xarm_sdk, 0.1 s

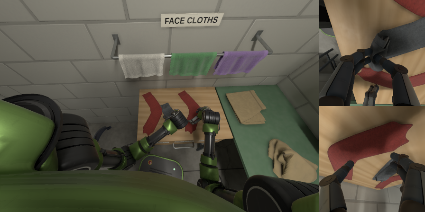R 500 -151 871, 14 31 -94, -92 40 0, 84, tips 0 -51 146, 12 50 147, -12 50 147. L 415 -19 863, 0 -2 -100, 98 19 -1, 1, tips 0 11 145, 12 -7 148, -12 -7 148. Base. Head 14 60. Camera 97 15 1637, 48 12 -87, 24 -97 0
right.set_servo_cartesian([499.7, -151.0, 870.9, -179.7, 19.9, -113.6])
right.set_gripper_position(569)
right.move_thumb(0.0, -51.4, 146.0)
right.move_index(11.5, 50.1, 146.8)
right.move_middle(-11.5, 50.0, 146.6)
left.set_servo_cartesian([415.3, -19.5, 863.1, -179.5, 1.2, 100.9])
left.set_gripper_position(8)
left.move_thumb(0.0, 11.4, 145.1)
left.move_index(11.5, -6.9, 147.7)
left.move_middle(-11.5, -6.8, 147.8)
base.move(0.0, 0.0, 0.0)
head.move(13.9, 60.0)

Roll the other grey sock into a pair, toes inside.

right.move_thumb(0.0, -51.7, 146.0)
right.move_index(11.5, 50.5, 146.8)
right.move_middle(-11.5, 50.4, 146.5)
left.set_servo_cartesian([425.7, -15.4, 870.7, -170.0, 0.8, 105.5])
left.set_gripper_position(0)
left.move_thumb(0.0, -17.3, 128.7)
left.move_index(11.5, 16.9, 134.5)
left.move_middle(-11.5, 16.7, 134.8)
base.move(0.0, -0.2, 0.0)
